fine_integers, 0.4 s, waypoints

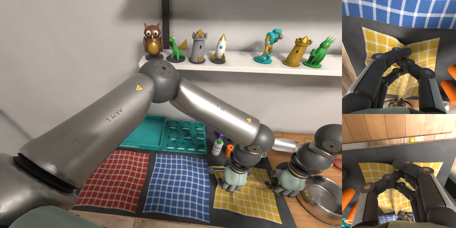R 466 -296 41, -1 0 -100, -98 -20 1, 0, tips 0 -6 139, 23 -2 140, 0 2 147, -23 -16 138. L 424 -116 40, -1 -1 -100, 98 20 -1, 0, tips 0 7 143, 23 14 138, 0 -7 149, -23 15 139. Base. Camera 134 23 650, 69 22 -69, 31 -95 0
46624,-29554,4051,24330,-19773,-166,0,0,-583,13854,2303,-243,14026,0,248,14724,-2303,-1553,13842,42386,-11590,3977,-19818,-24309,196,0,0,661,14288,2303,1385,13804,0,-706,14854,-2303,1516,13860,0,0,0

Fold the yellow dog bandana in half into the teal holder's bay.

46649,-29571,6079,24323,-19756,-190,0,0,733,13090,2303,-295,14027,0,-1677,13680,-2303,-1598,13809,42431,-11583,6069,-19795,-24303,197,0,0,-1869,12560,2303,1370,13842,0,1707,13671,-2303,1565,13806,10,1,2
